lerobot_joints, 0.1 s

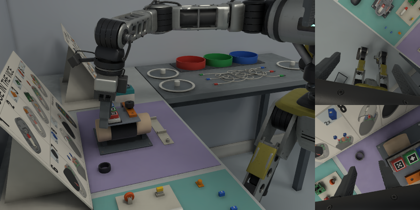R joints 89 43 -88 75 -99 89 -108, 557 -299 134, 10 -10 -99, -65 -76 1, 47. L joints 142 32 -109 94 -47 98 -122, 382 131 391, 0 0 -100, 0 -100 0, 110. Torso joints 341. Base. Camera 888 267 454, -61 -68 -41, -74 67 -1
{"right_j1.pos": 88.8, "right_j2.pos": 43.3, "right_j3.pos": -88.3, "right_j4.pos": 75.0, "right_j5.pos": -99.2, "right_j6.pos": 88.6, "right_j7.pos": -108.0, "right_grip.pos": 43, "left_j1.pos": 141.7, "left_j2.pos": 31.6, "left_j3.pos": -109.1, "left_j4.pos": 93.7, "left_j5.pos": -46.7, "left_j6.pos": 98.1, "left_j7.pos": -122.2, "left_grip.pos": 100, "t1.pos": 340.7, "forward.pos": 0.0, "left.pos": 0.0, "turn_left.pos": 0.0}

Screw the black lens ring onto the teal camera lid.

{"right_j1.pos": 84.1, "right_j2.pos": 39.6, "right_j3.pos": -89.8, "right_j4.pos": 70.9, "right_j5.pos": -102.4, "right_j6.pos": 82.8, "right_j7.pos": -105.9, "right_grip.pos": 43, "left_j1.pos": 141.7, "left_j2.pos": 31.6, "left_j3.pos": -109.1, "left_j4.pos": 93.7, "left_j5.pos": -46.7, "left_j6.pos": 98.1, "left_j7.pos": -122.2, "left_grip.pos": 100, "t1.pos": 340.8, "forward.pos": -0.2, "left.pos": 0.0, "turn_left.pos": 0.0}
